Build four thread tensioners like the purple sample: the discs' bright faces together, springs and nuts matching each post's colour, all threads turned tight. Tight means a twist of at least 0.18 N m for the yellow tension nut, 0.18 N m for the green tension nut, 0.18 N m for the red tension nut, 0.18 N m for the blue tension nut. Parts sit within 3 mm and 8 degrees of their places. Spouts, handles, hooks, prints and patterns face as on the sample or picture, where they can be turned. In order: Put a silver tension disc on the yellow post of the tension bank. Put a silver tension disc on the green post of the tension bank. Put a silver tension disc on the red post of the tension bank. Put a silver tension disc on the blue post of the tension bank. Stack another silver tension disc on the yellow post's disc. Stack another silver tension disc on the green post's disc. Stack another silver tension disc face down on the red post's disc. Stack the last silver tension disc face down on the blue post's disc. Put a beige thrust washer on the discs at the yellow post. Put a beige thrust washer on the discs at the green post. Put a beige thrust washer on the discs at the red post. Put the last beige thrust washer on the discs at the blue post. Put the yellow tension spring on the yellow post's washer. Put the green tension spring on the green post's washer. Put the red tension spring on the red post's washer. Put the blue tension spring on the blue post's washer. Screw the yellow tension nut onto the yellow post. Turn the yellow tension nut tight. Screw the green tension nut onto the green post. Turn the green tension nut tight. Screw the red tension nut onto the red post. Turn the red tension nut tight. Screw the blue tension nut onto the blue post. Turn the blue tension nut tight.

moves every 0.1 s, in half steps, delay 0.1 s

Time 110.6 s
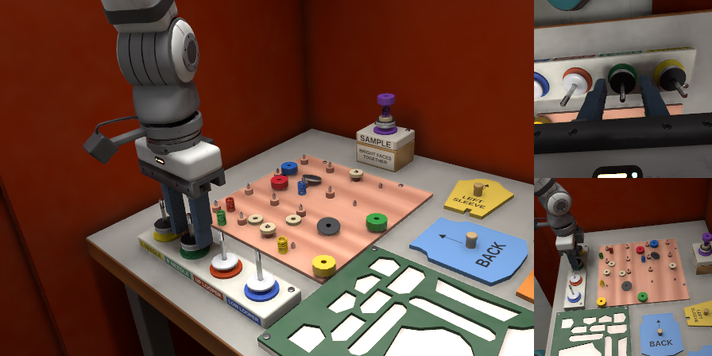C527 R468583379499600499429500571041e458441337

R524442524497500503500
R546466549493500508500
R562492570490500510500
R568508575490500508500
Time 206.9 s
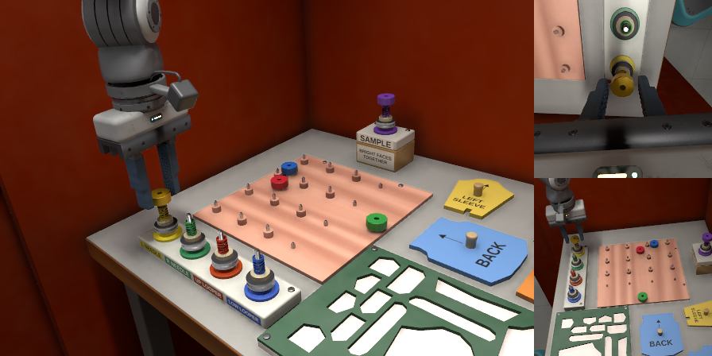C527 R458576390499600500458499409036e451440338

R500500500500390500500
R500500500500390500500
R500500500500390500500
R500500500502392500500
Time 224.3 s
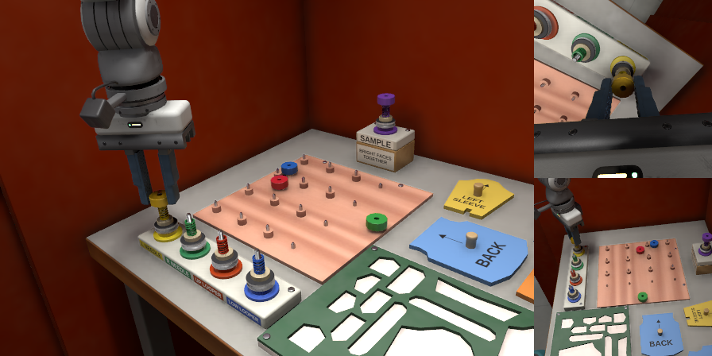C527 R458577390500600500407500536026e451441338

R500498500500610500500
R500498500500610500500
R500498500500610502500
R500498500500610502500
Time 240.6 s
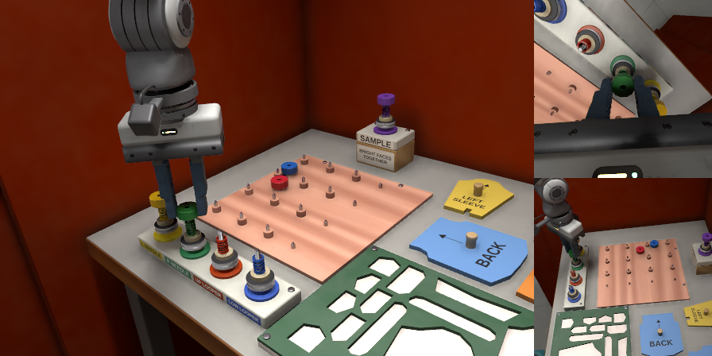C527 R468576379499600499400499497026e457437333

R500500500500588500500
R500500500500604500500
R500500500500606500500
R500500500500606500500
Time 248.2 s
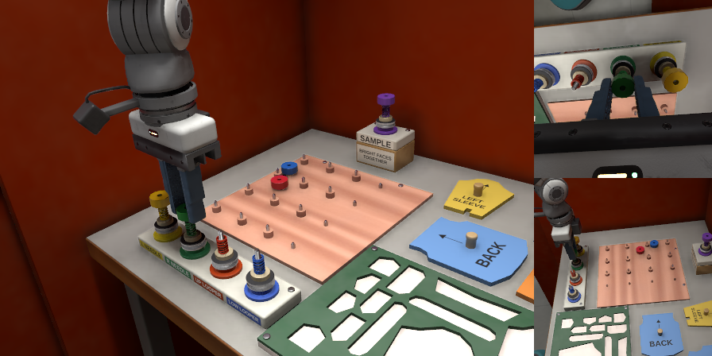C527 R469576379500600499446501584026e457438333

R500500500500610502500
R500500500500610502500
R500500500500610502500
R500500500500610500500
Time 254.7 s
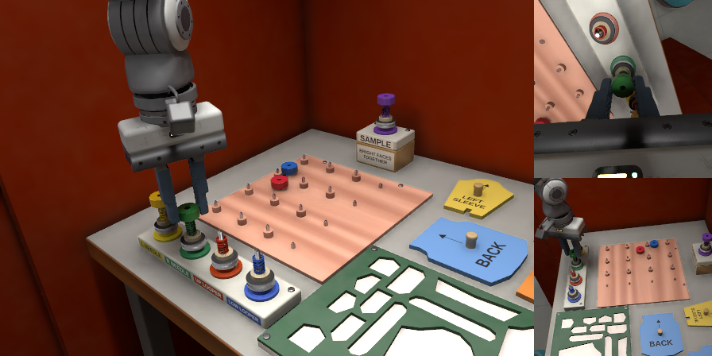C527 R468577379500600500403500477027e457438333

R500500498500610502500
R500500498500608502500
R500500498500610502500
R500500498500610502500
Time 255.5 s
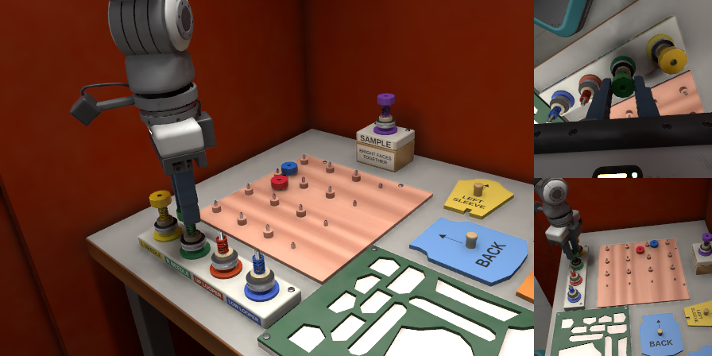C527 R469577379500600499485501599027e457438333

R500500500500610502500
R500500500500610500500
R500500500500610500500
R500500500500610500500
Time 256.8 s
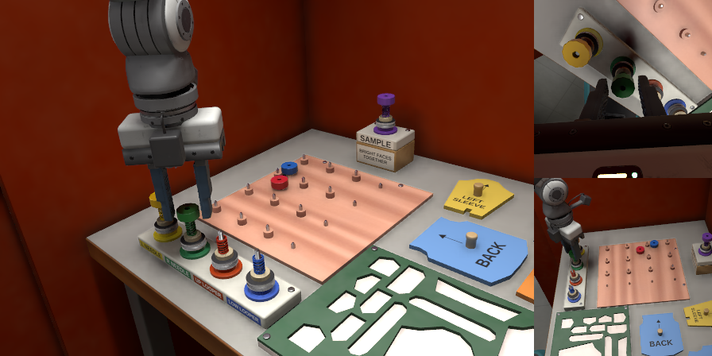C527 R469577379500600500600500498037e457438333

R500498500500406500500
R500500500500392500500
R500500500500392500500
R500500500500390500500
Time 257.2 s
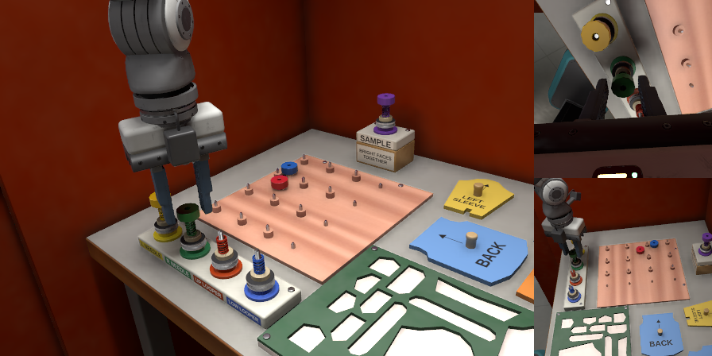C527 R468577379500600500581501559037e457438333

R500500500500390500500
R500500500500390500500
R500500500500390500500
R500498498500390500500
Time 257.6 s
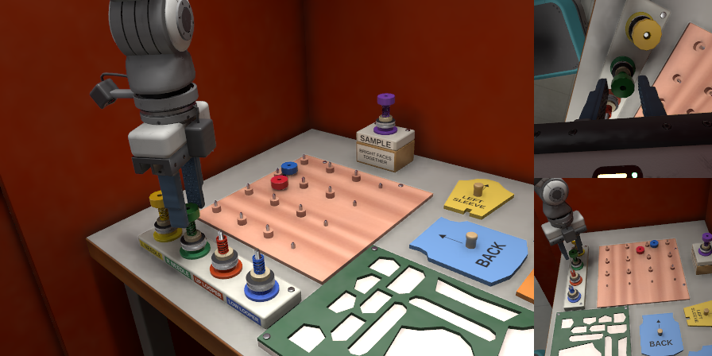C527 R469577379500600500511500599037e457438333

R500498498500392500500
R500500500500392500500
R500500500500390500500
R500500500500390500500
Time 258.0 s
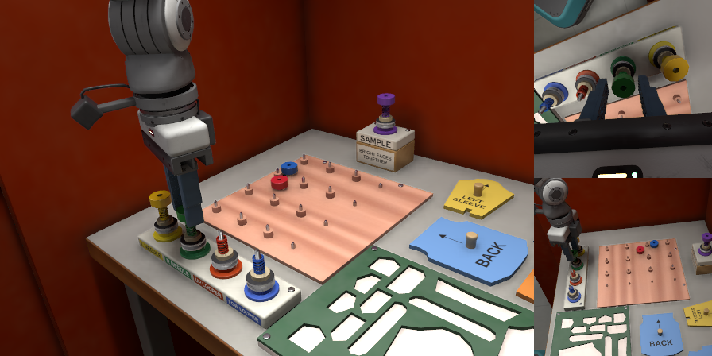C527 R468577379499600500434500575037e457438333

R500500500500390500500
R500500500500390500500
R500500500500390500500
R500500500500390500500
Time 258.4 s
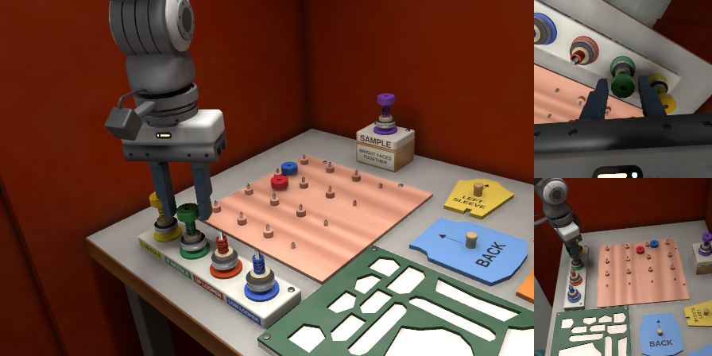C527 R468577379499600499400499502037e457438333

R500500500502390500500
R500498500502392500500
R500498498500392498500
R500500500500390498500
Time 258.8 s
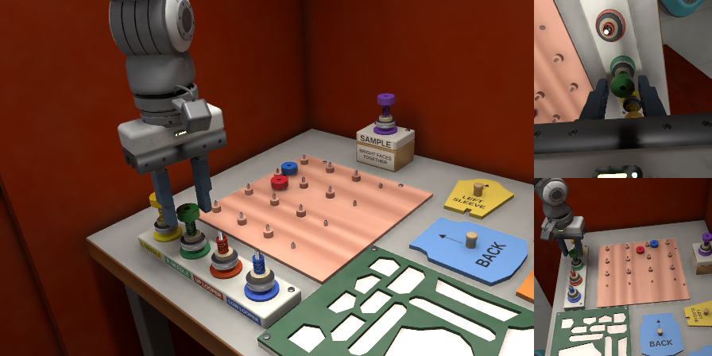C527 R468577379499600500431499428037e457438333

R500500500500390500500
R500500500500390500500
R500500500500390500500
R500500500500390500500
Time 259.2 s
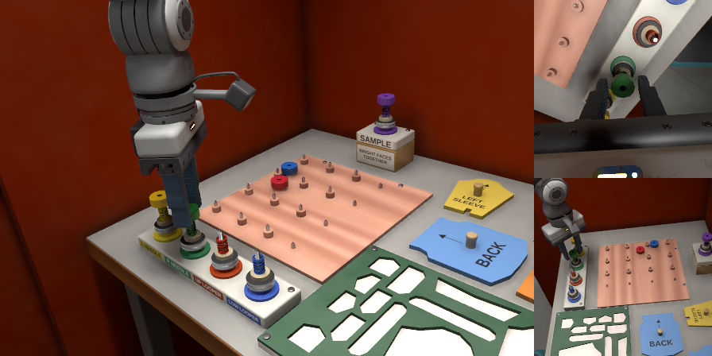C527 R468577379500600500507500400037e457438333

R500500500500392500500
R500498500502392500500
R500498500502398500500
R500500498500436500500
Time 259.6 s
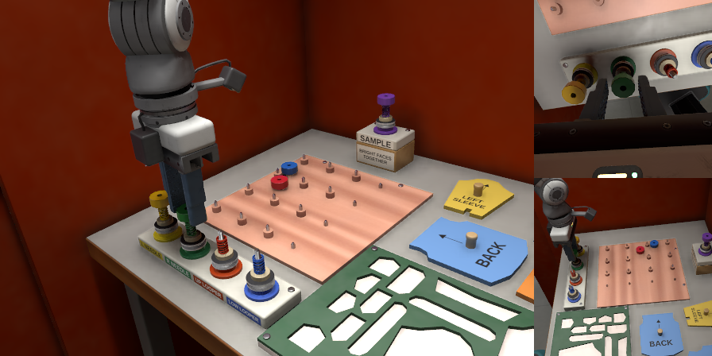C527 R468577379500600500578500437037e457438333

hold
R500500500500496500500
R500498500500500500481
hold
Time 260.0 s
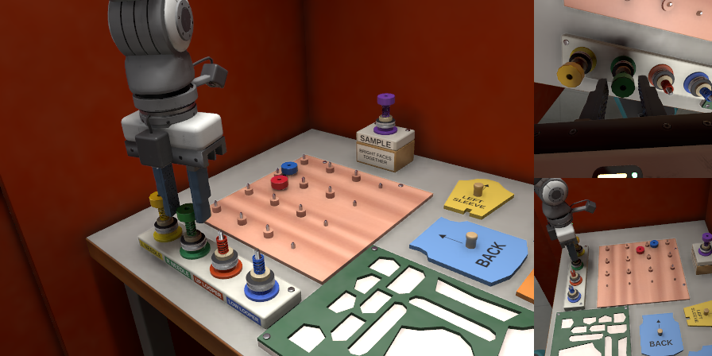C527 R468577379500600500588500453037e457438333

R500500500
hold
R500500500500508500500
R500500500500546500500
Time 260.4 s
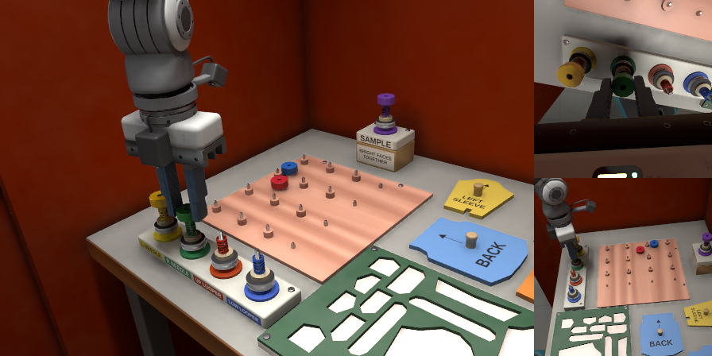C527 R468577379500600500588500452026e457438333

R500500500500586500500
R500500500500606500500
R500500500500610500500
R500500500500610500500
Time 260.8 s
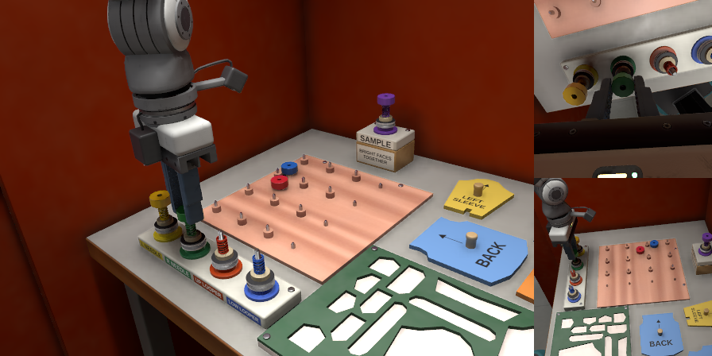C527 R468577379500600500541500409026e457438333

R500500500500610500500
R500500500500610500500
R500500500500608500500
R500500500500608500500
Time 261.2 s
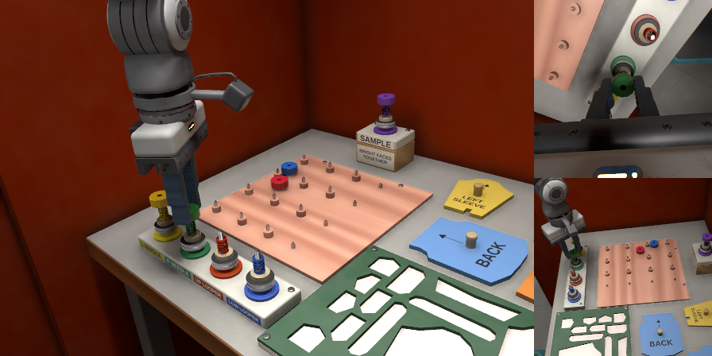C527 R468577379500600499461500408026e457438333

R500500500500610502500
R500500498500610500500
R500500498500610500500
R500500498500610500500
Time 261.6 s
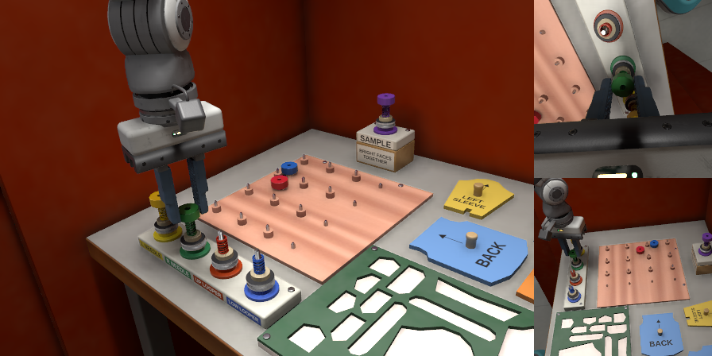C527 R468577379500600500406500466026e457438333

R500500498500610500500
R500500498500610500500
R500500498500610502500
R500500498500610502500
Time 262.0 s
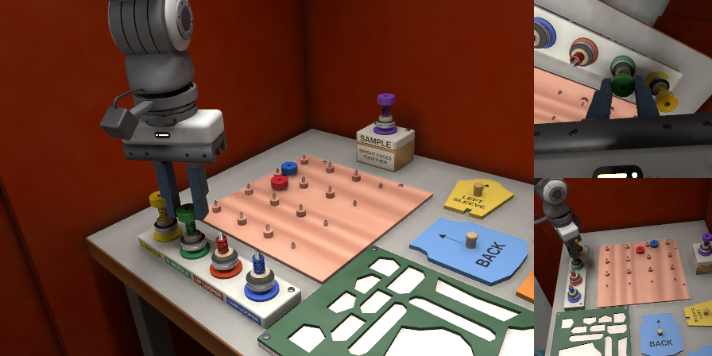C527 R469577379500600499412500547026e457438333

R500500498500610502500
R498500498500610502500
R498500498500610502500
R498500498500610500500
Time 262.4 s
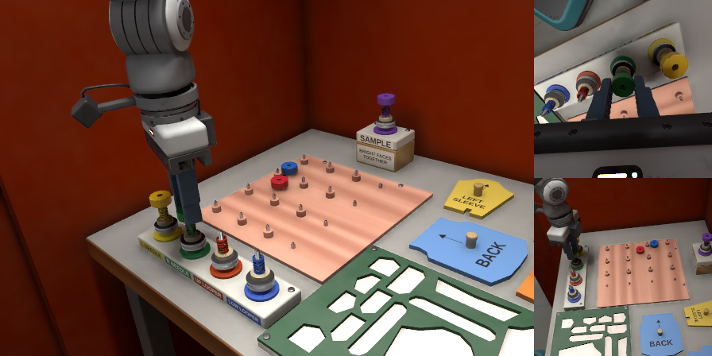C527 R469577379500600499475500597026e457438333

R498500498500610500500
R498500500500610502500
R498500500500610502500
R498500500500610500500
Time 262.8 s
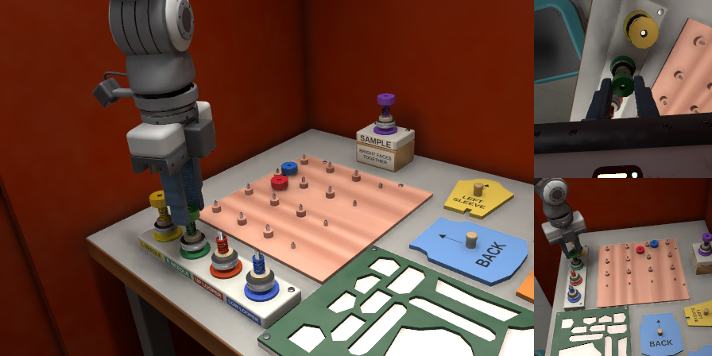C527 R469577379499600500555501584026e457438333

R498500500500610500500
R498500500500610500500
R498500500500602500510
R500500500500564500500
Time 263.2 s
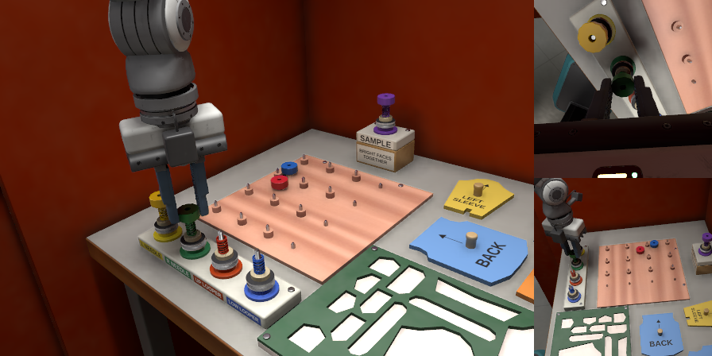C527 R469577379500600499599500517026e457438333

hold
R500500500
hold
hold
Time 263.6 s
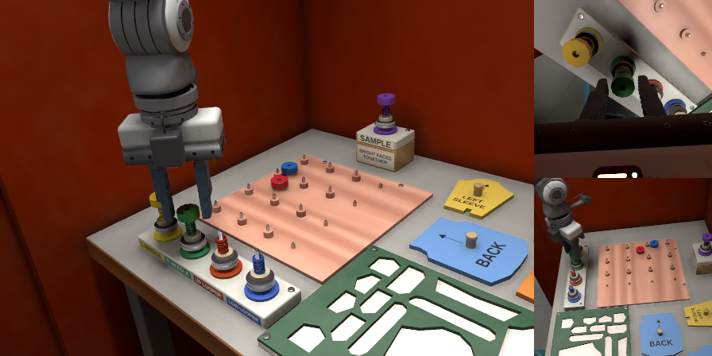C527 R468577379500600499600500498036e457438333

R500500500500454500500
R500500500500408500500
R500500500500392500500
R500500500500390500500
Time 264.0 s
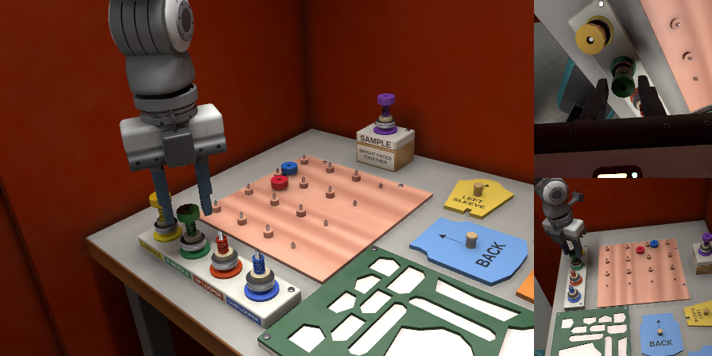C527 R468577379500600499586501550036e457438333

R500500500500390500500
R500500500500392500500
R500500500500392500500
R500498500500390500500
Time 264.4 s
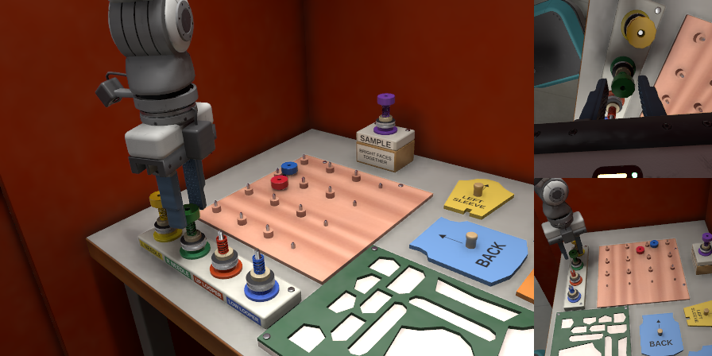C527 R468577379500600499522501598036e457438333

R500498500500390500500
R500500500500390500500
R500500500500390500500
R500500500500390500500
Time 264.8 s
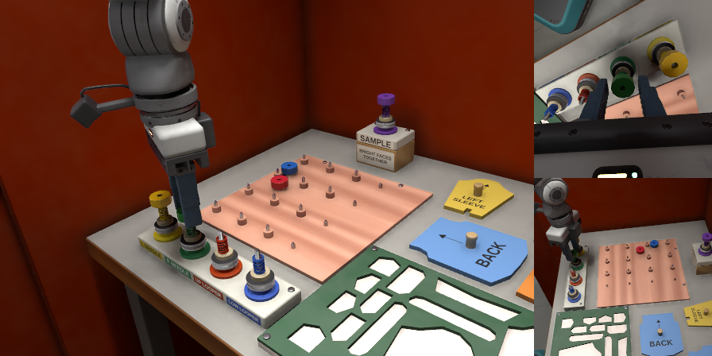C527 R468577379500600500442500582036e457438333

R500500498500390500500
R500500498500390500500
R500500500500392500500
R500498500500392500500
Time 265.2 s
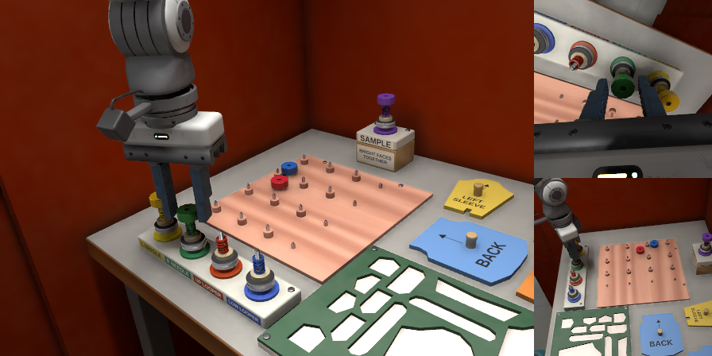C527 R468577379499600500401499513036e457438333

R500500500500390500500
R500500500500390500500
R500500500500390498500
R500500500502390498500
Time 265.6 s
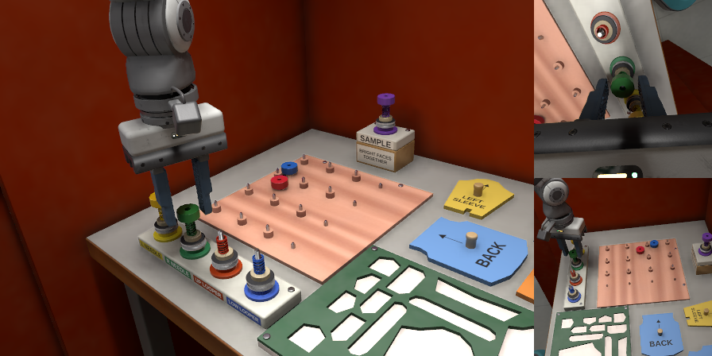C527 R468577379500600499424499435036e457438334

R500500500500390500500
R500498500500390500500
R500500500500392500500
R500500500500392500500
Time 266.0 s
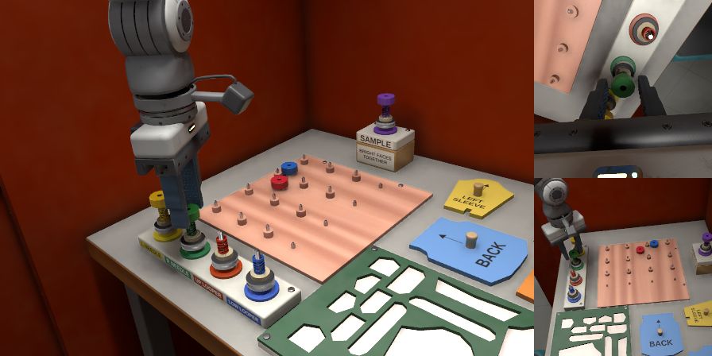C527 R468577379500600500496500400036e457438333

R500500500500390500500
R500500500500390500500
R500498498500390500500
R500498500500398500500
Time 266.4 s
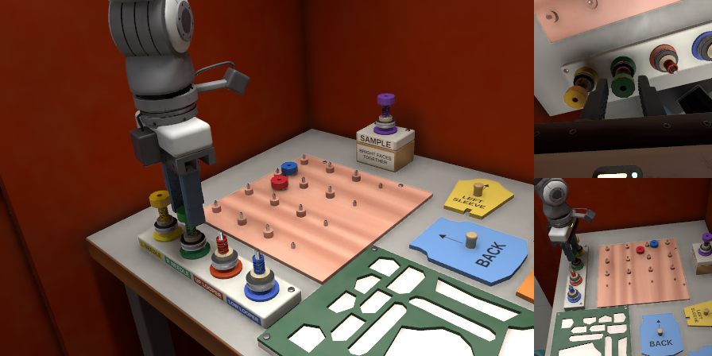C527 R468577379500600499572500430036e457438333

R500500500502436500500
hold
R500500500500498500500
R500500500500500500481
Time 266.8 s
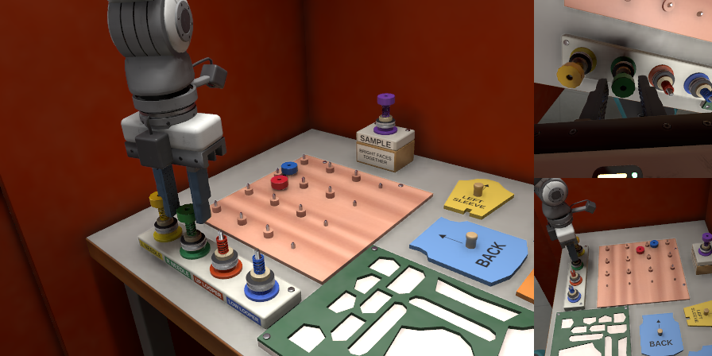C527 R468577379500600500588500453036e457438333

hold
hold
hold
R500498500
hold
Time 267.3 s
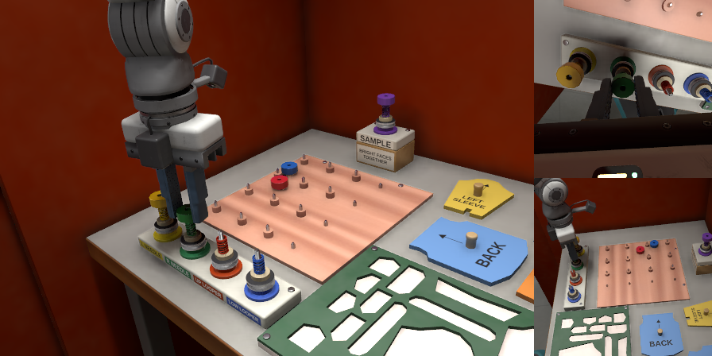C527 R468577379500600500588500453026e457438333

R500498500500508500500
R500498500500544500500
R500498500500584500500
R500498500500602500500
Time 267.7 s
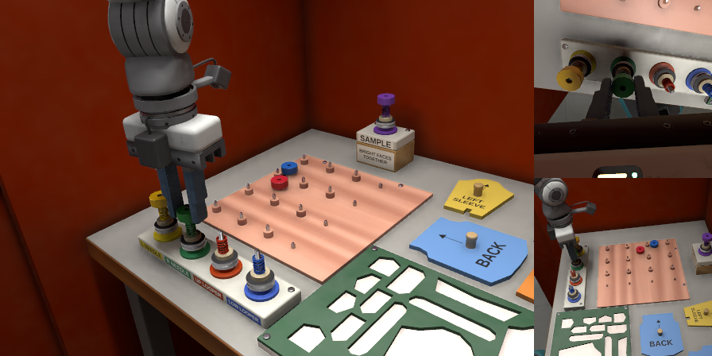C527 R468577379500600500575500434026e457438333

R500498500500604500500
R500498500500604502500
R500498500500604502500
R500498500500604500500
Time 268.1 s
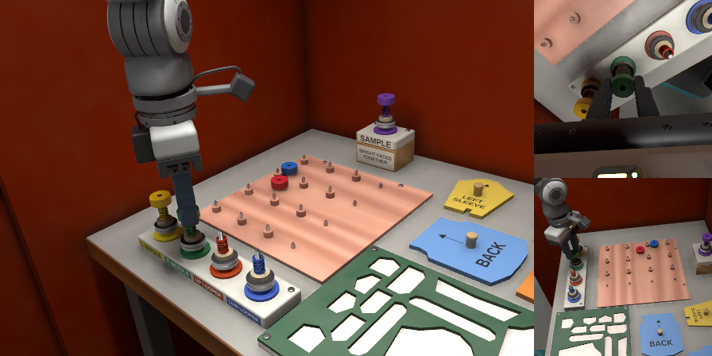C527 R468577379500600500506500400026e457438333

R500498500500604500500
R500498500500606500500
R500498500500606500500
R500498500500604502500
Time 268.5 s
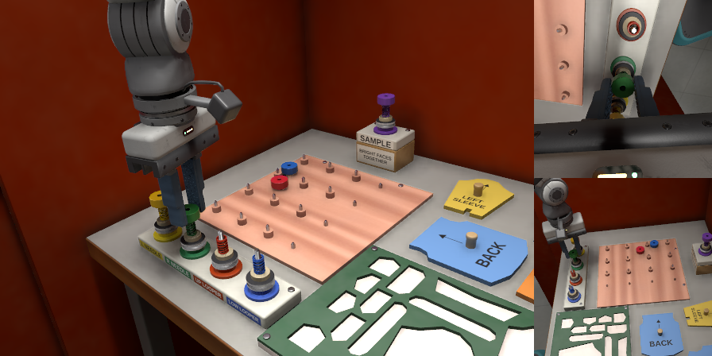C527 R468577379500600500433500426026e457438334

R500498498500604502500
R500498498500604500500
R500498498500606500500
R500498498500606502500
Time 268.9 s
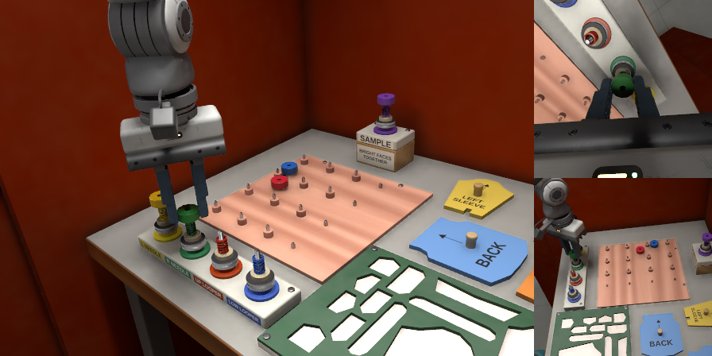C527 R468577379500600500400500495026e457438334

R500498498500604502500
R500498498500604502500
R500498498500604502500
R500498498500604502500
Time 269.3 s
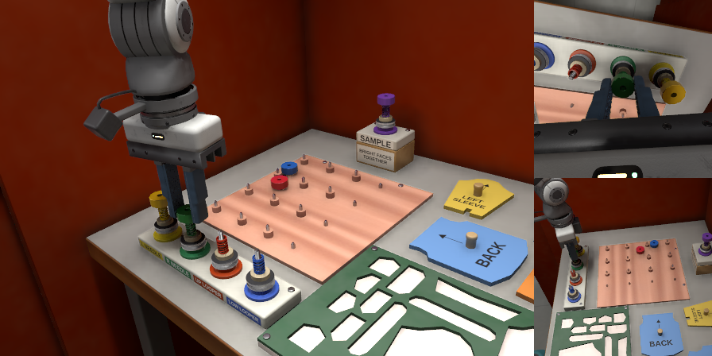C527 R469577379500600499426500568026e457438334

R500498498500606502500
R498498498500606502500
R498498500500602502500
R498498500500584502500
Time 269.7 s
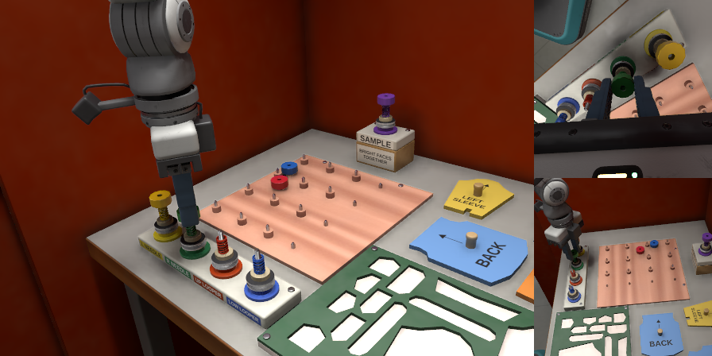C527 R469577379500600499496501600026e457438334

R498498500500564500500
R498498500500546500500
R498498500500532500500
R498498500500518500500
